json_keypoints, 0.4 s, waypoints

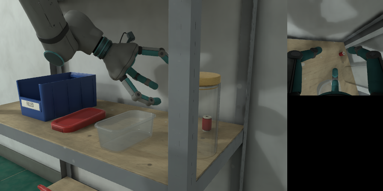R 804 172 124, 59 -57 -57, -58 -79 20, 94, tips 0 -58 178, 49 28 178, -49 28 179. Camera 184 -218 265, 79 57 -23, 58 -81 -2
{"arm": {"points": [733.8, 241.4, 192.0, 837.4, 217.6, 112.3, 771.0, 127.3, 134.9], "thumb": [0.0, -57.5, 178.5], "index": [48.9, 28.2, 178.4], "middle": [-49.2, 28.5, 178.9]}}

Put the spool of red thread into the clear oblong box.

{"arm": {"points": [765.2, 230.1, 185.0, 866.7, 186.8, 113.1, 783.3, 117.9, 118.5], "thumb": [0.0, -53.8, 178.5], "index": [45.8, 26.5, 178.4], "middle": [-45.5, 26.4, 178.9]}}
